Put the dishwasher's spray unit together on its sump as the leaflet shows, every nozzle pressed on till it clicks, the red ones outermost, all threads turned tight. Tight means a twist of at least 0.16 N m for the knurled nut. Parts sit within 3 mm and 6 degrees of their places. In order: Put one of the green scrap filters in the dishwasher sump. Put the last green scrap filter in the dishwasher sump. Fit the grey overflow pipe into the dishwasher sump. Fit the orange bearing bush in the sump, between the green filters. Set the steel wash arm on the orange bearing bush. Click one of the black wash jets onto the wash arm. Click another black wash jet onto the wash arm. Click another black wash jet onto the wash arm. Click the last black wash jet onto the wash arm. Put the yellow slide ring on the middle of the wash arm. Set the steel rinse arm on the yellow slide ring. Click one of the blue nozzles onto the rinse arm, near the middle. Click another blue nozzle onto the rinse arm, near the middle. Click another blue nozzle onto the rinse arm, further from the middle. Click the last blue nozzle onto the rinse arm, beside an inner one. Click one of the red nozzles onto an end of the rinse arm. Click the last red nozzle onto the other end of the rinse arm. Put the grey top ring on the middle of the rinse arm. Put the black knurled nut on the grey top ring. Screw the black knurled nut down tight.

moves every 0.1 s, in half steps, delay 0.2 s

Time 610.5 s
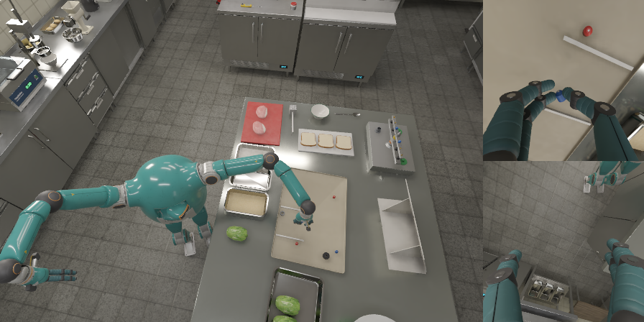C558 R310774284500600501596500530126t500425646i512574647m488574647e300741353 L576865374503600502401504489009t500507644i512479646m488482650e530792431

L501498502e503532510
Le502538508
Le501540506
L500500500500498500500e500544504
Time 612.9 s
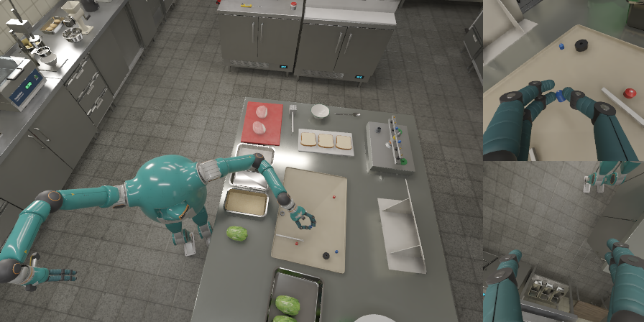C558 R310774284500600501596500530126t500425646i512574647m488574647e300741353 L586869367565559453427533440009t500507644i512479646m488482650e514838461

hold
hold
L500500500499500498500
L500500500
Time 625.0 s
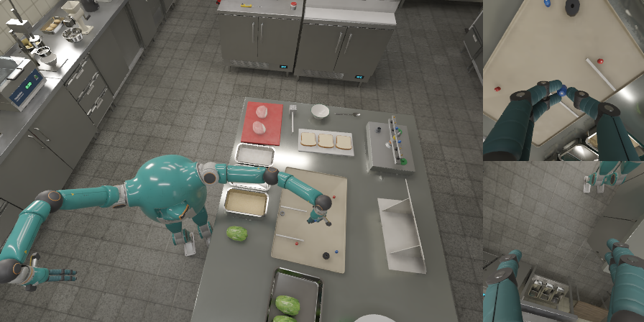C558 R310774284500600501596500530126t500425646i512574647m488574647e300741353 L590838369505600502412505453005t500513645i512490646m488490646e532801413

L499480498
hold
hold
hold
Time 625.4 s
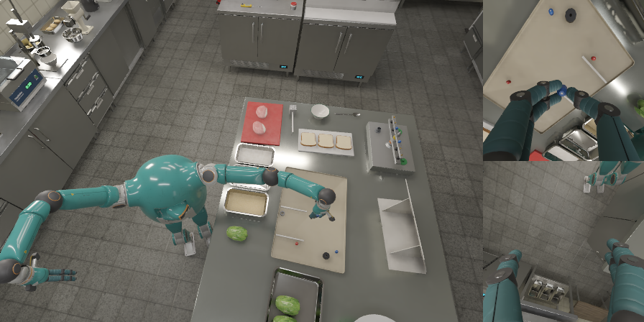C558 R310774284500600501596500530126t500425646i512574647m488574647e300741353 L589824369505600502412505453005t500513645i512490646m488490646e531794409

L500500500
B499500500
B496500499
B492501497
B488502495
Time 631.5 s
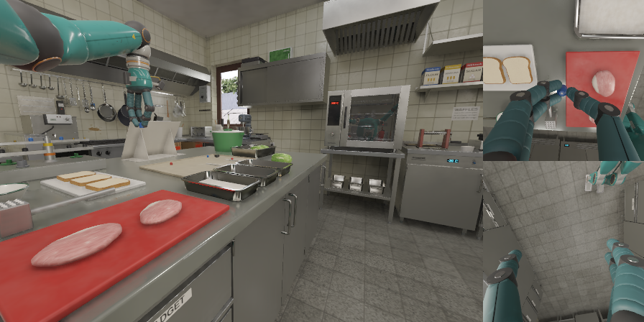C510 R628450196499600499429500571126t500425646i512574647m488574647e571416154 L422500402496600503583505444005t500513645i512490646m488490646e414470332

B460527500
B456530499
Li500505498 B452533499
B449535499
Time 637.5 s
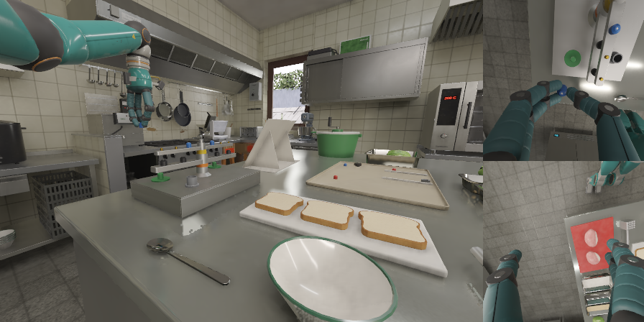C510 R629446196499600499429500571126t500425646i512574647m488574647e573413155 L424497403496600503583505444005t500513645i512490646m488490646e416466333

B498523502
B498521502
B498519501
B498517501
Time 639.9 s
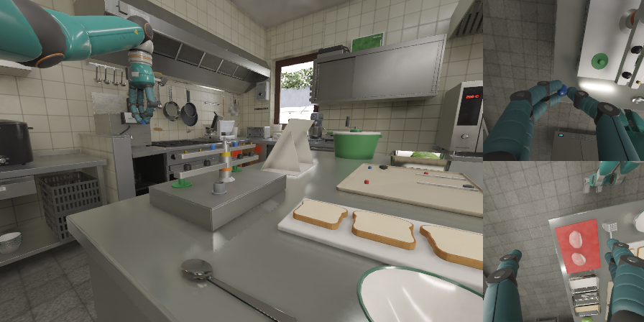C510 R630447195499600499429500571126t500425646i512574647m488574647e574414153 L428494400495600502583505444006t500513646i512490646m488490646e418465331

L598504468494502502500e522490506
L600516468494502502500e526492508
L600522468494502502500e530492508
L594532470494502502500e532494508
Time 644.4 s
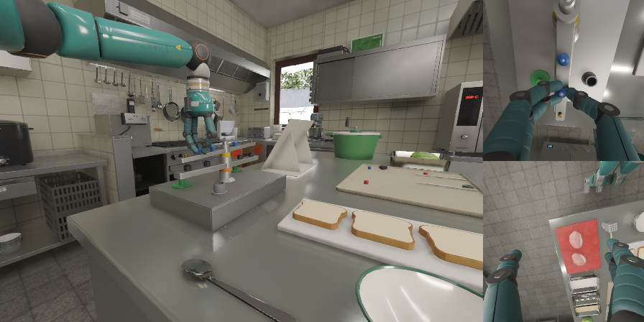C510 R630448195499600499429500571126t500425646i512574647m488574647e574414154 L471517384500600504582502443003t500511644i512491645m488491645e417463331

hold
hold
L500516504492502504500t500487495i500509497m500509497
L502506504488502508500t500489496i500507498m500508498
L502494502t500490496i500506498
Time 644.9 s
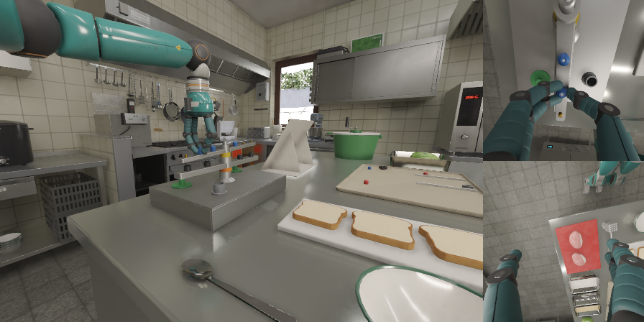C510 R630448194499600499429500571126t500425646i512574647m488574647e574414154 L471517384500600505582502443003t500511644i512491645m488491645e417463331

L502484500t500491496m500508497
L502480500m500508497
L500484500t500492497i500506498
Lm500507497
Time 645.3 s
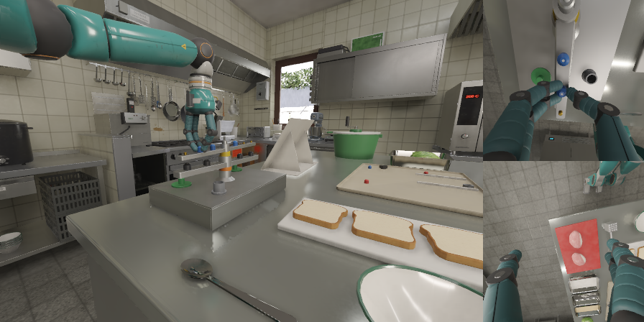C510 R630447195499600499429500571126t500425646i512574647m488574647e574414153 L471515384497600500581502442004t500512645i512491645m488490646e421463332

Li500506498
Lt500492497
Li500505498
hold
L500502500
L498512502500504500500
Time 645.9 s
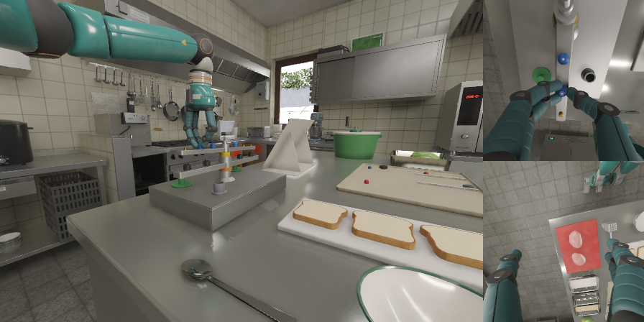C510 R630447194499600499429500571126t500425646i512574647m488574647e574414153 L471513384497600500581502442005t500512645i512490646m488490646e421463332

L496524504500506500500
L496524504
hold
L500498500
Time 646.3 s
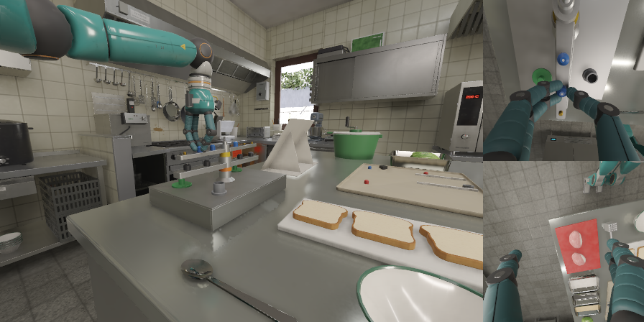C510 R630447194499600499429500571126t500425646i512574647m488574647e574414153 L471516384497600500580502440004t500512645i512491646m488490646e420464332

L502490500
hold
L500496502
hold
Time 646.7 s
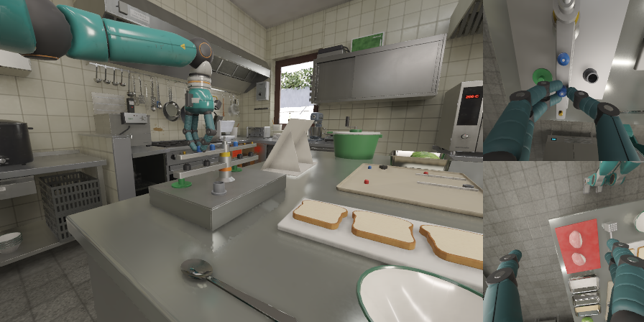C510 R630447195499600499429500571126t500425646i512574647m488574647e574414153 L471515384497600500580502440004t500512645i512490645m488490646e420463332

L500500500
Lt500494498i500504499m500505498
Lt500498499i500501499m500502499
Lt500501500i500499500m500499500
Lt500502500i500498500m500498500
Lt500503500i500497500m500497500
Lt500504500i500496500m500496500
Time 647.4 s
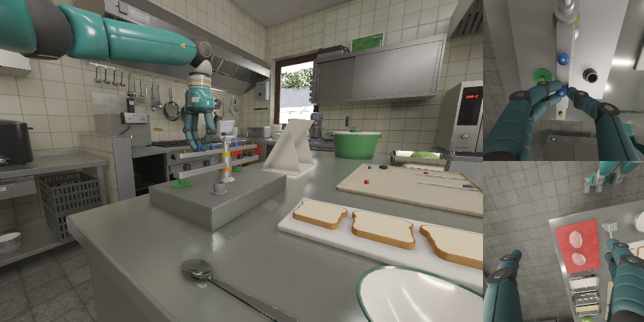C510 R630447194499600499429500571126t500425646i512574647m488574647e574414153 L471515384497600500580502440007t500513645i512489646m488489647e420463332

Lt500508500i500490500m500489500
hold
Li500493501m500493500
Li500497501
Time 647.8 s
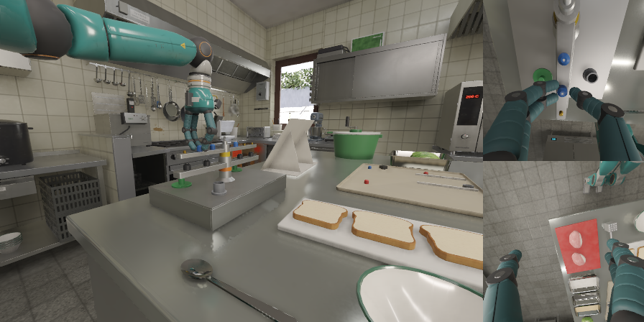C510 R630447194499600499429500571126t500425646i512574647m488574647e574414153 L471515384497600500580502440015t500518645i512485646m488485647e420463332

hold
hold
L500492500
L500478500
L500462500
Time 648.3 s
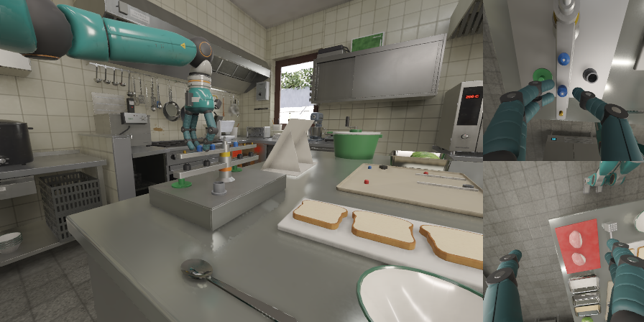C510 R630447194499600499429500571126t500425646i512574647m488574647e574414153 L471515384497600500580502440027t500522645i512478647m488478647e421463332

L500452500
L500454500
L500462500
L500480500
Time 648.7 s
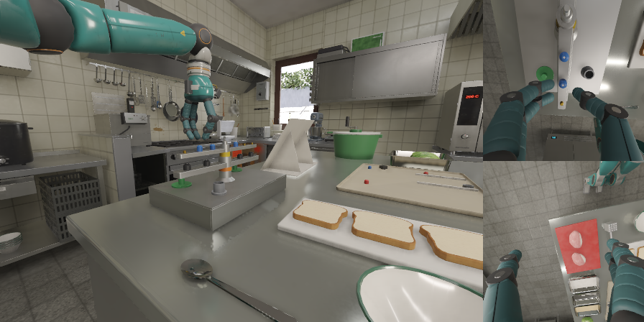C510 R630447194499600499429500571126t500425646i512574647m488574647e574414153 L471506384497600500580502440027t500522645i512478647m488478647e422461332

hold
hold
L500500500
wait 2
B500498500
B501496499
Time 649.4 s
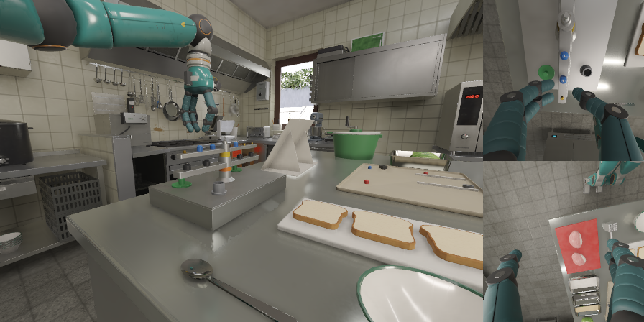C510 R630447194499600499429500571126t500425646i512574647m488574647e574414153 L471502385497600500580502440027t500522645i512478647m488478647e423460332

B501494499
B501492499
B502490499
B502488498
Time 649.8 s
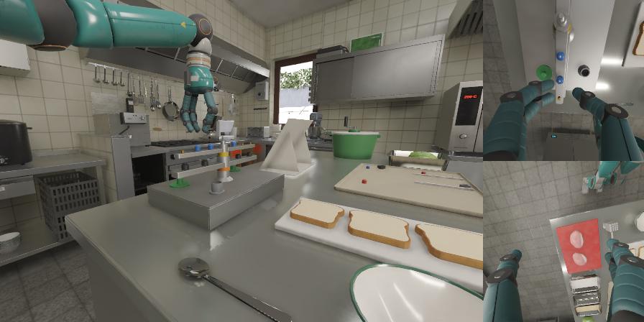C510 R629445195499600499429500571126t500425646i512574647m488574647e573412154 L471500386497600500580502439027t500522645i512478647m488478647e422458333

B502486497
B502485497
B503483497
B503481497
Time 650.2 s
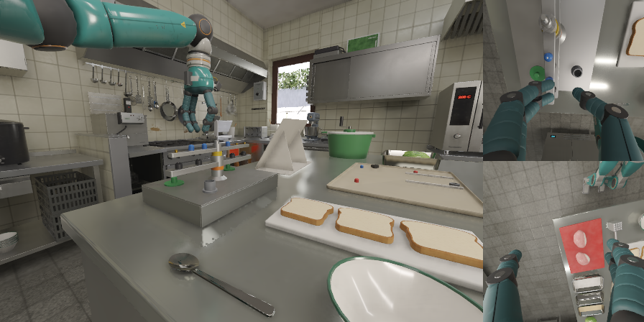C510 R631446195499600499430500571126t500425646i512574647m488574647e574412155 L473501386497600500579502439027t500522645i512478647m488478647e424458334

B504479497
B504477496
B504475496
B504474496
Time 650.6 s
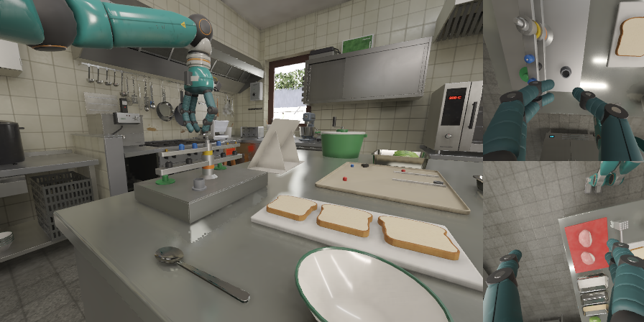C510 R630447194499600499430500571126t500425646i512574647m488574647e573414154 L472503385497600500579502439027t500522645i512478647m488478647e423460333

B504473496
B504471495
B505470495
B505468495
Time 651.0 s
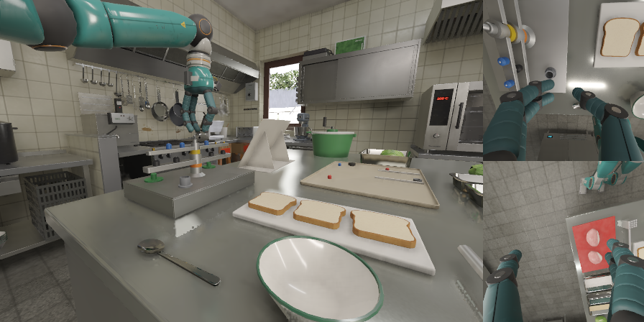C511 R632447195499600499428500569126t500425646i512574647m488574647e575414154 L469502382497600500581502441027t500522645i512478647m488478647e421460329

B505467494
B506466494
B506465494
B506464494
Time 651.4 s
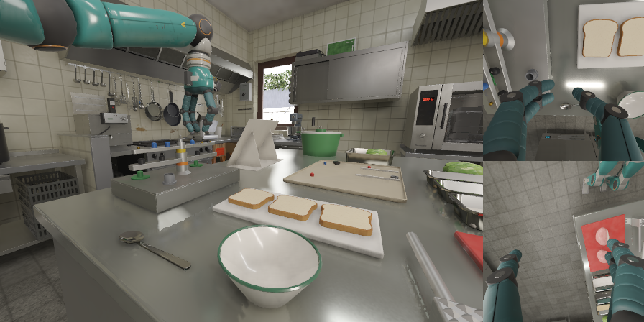C511 R630447194499600499429500571126t500425646i512574647m488574647e573414154 L472502384497600500580502440027t500522645i512478647m488478647e421460332

B506463494
B506462494
B506461494
B506461493
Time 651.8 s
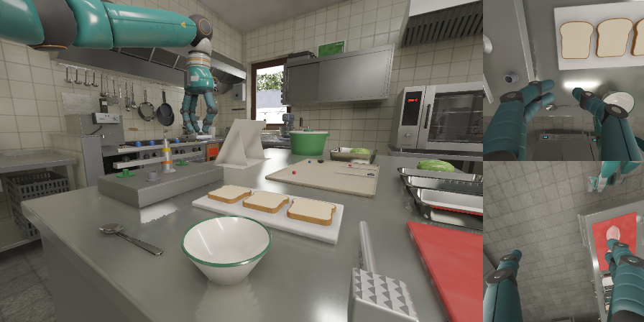C510 R631446192499600499430500572126t500425646i512574647m488574647e573413153 L475502385497600500579502438027t500522645i512478647m488478647e424459334

B506460493
B506460493
B507459494
B507459494
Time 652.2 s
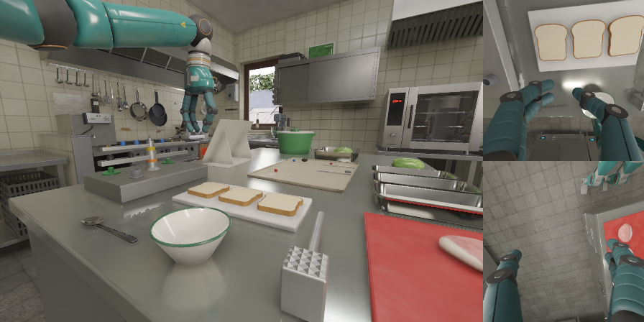C510 R631446192499600499430500571126t500425646i512574647m488574647e573413153 L474502384497600500579502439027t500522645i512478647m488478647e424459333

B506459493
B506459493
B507459493
B507460493
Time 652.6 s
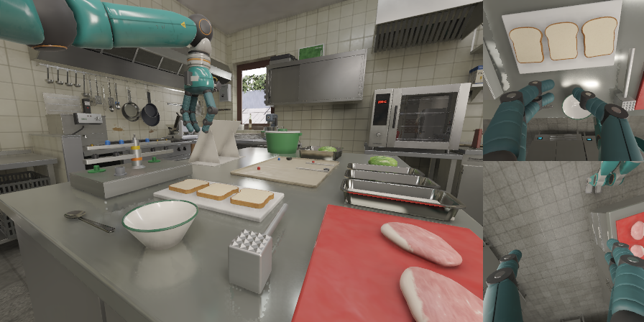C510 R632444194499600499430500571126t500425646i512574647m488574647e573411155 L474500385497600500579502439027t500522645i512478647m488478647e423457334

B506460493
B506460494
B506460494
B506461493
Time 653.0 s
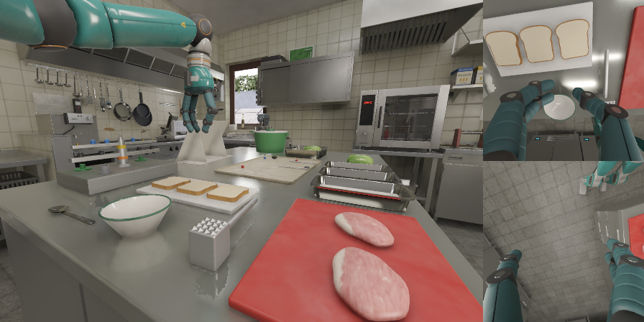C510 R628447194499600499429500571126t500425646i512574647m488574647e572414153 L470502384497600500579502439027t500522645i512478647m488478647e421459332

B506461493
B506462494
B506463494
B506464494
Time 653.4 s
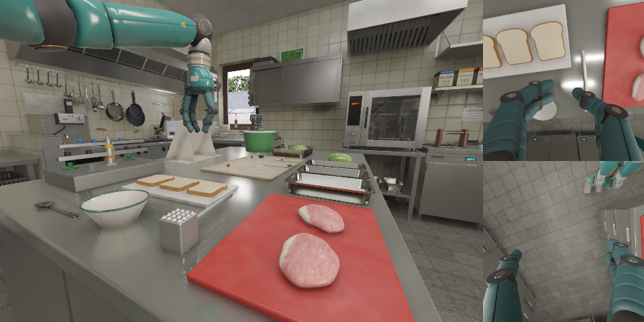C510 R632445195499600499429500571126t500425646i512574647m488574647e574412156 L473501385497600500580502440027t500522645i512478647m488478647e422458333

B506465494
B506466495
B505467495
B505468495
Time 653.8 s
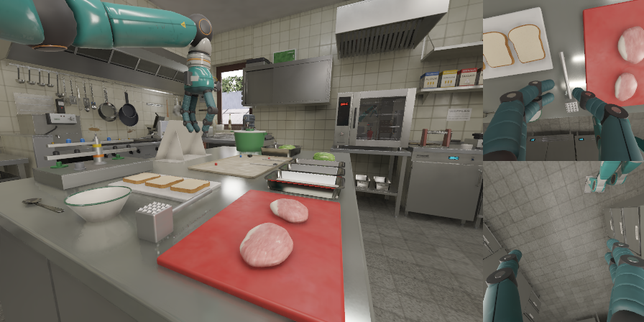C510 R631448193499600499429500571126t500425646i512574647m488574647e573415153 L472503384497600500580502439027t500522645i512478647m488478647e422460332

B505470495
B505472495
B504473495
B504474496
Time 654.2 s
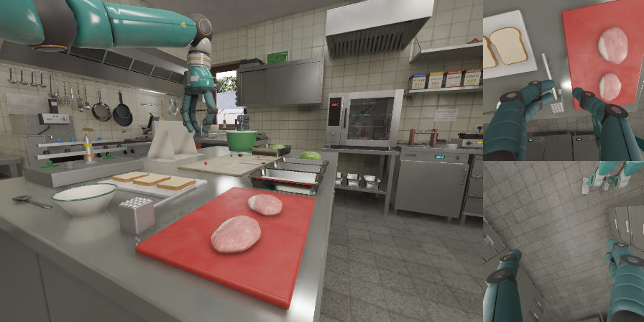C511 R631448190499600499430500571126t500425646i512574647m488574647e574415151 L473503381497600500579502439027t500522645i512478647m488478647e423461330

B504476496
B504477496
B503479496
B503481497
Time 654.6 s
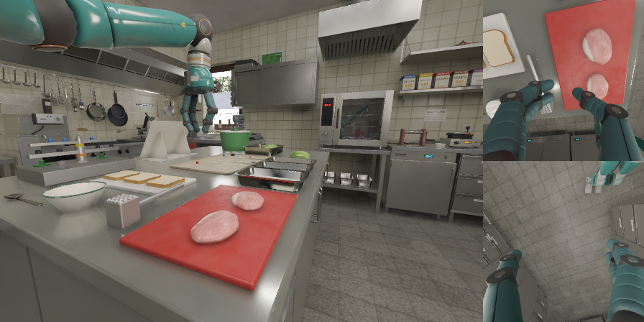C510 R631449193499600499429500571126t500425646i512574647m488574647e574415153 L472504383497600500580502440027t500522645i512478647m488478647e423461331

B503483497
B502485498
B502486498
B502488498
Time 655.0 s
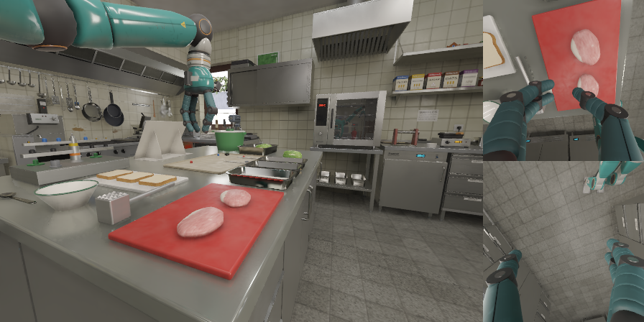C510 R627442194499600499429500570126t500425646i512574647m488574647e571409154 L468497384497600500580502440027t500522645i512478647m488478647e419455332

B502490498
B501493499
B501495499
B501496499
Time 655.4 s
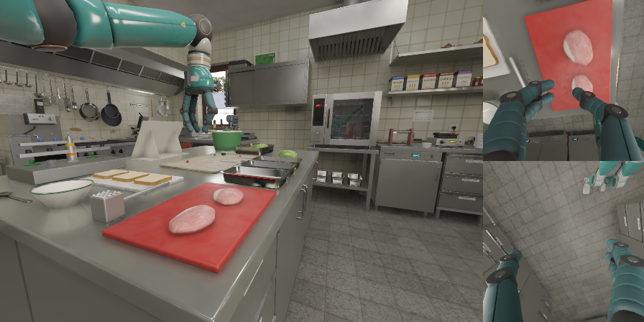C509 R631445195499600499429500570126t500425646i512574647m488574647e574412154 L471500385497600500580502440027t500522645i512478647m488478647e422458332

hold
B501499501
B504500502
B507499502
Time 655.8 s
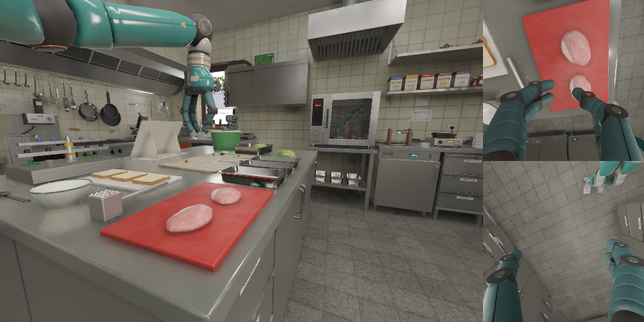C510 R629443192499600499430500572126t500425646i512574647m488574647e572410152 L473498385497600500579502439027t500522645i512478647m488478647e423456333

B511498503
B515498505
B518497506
B521496507
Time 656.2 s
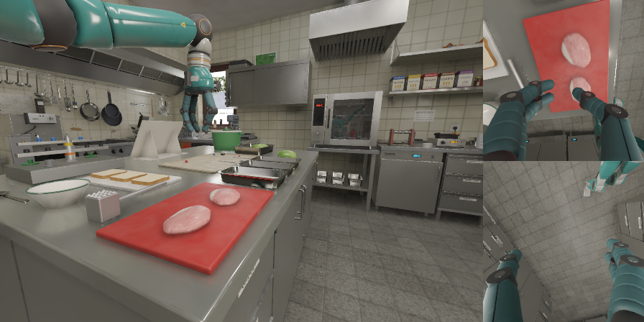C510 R630443193499600499430500572126t500425646i512574647m488574647e572410152 L473498385497600500579502439027t500522645i512478647m488478647e424456333

B525496508
B528496509
B531496510
B534495512
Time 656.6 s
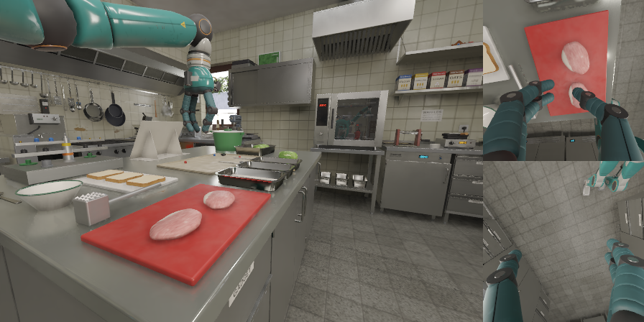C510 R632446197499600499429500570126t500425646i512574647m488574647e574413155 L472501387497600500580502440027t500522645i512478647m488478647e423459333

B538494513
B541494513
B544494514
B546493515
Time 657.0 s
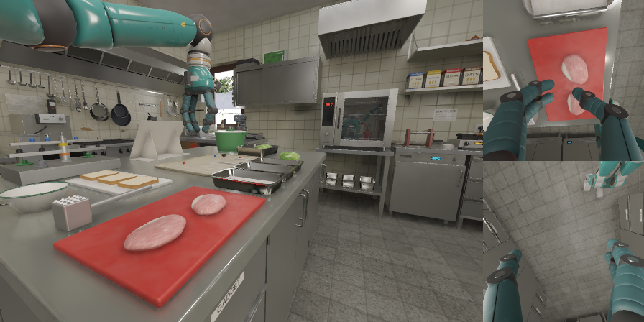C511 R629443197499600499429500570126t500425646i512574647m488574647e574410156 L469498386497600500580502440027t500522645i512478647m488478647e421456333

B548493516
B551493517
B554492518
B557491518
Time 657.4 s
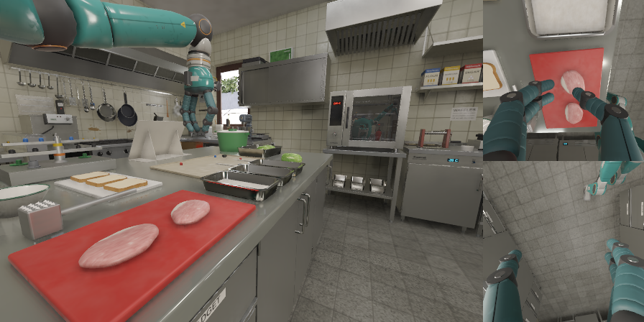C510 R630445197499600499429500570126t500425646i512574647m488574647e572412153 L469500385497600500580502440027t500522645i512478647m488478647e420458331

B559491519
B561492520
B563492521
B565491521
